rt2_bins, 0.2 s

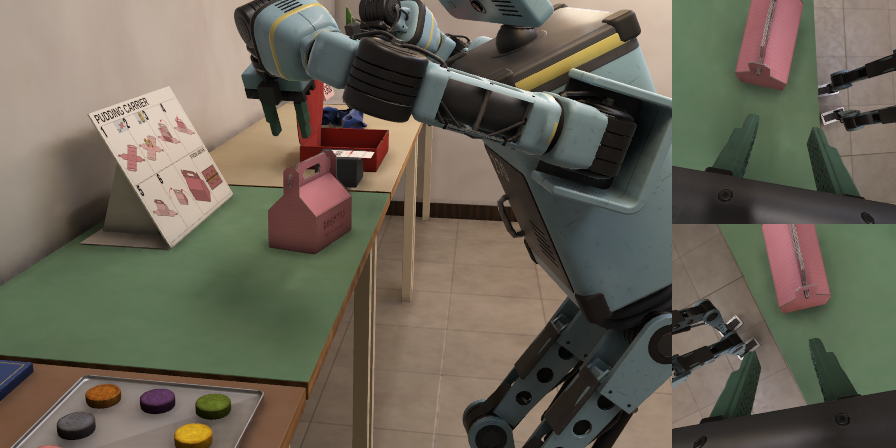R 338 -327 259, 19 37 -91, 88 -48 -1, 48. L 500 -23 261, -21 -37 -91, -88 48 1, 48. Base. Camera 524 1391 517, -7 -95 -29, -100 7 0

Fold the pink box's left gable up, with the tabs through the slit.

1 128 128 128 128 128 128 144 128 128 128 128 128 128 144 128 128 128
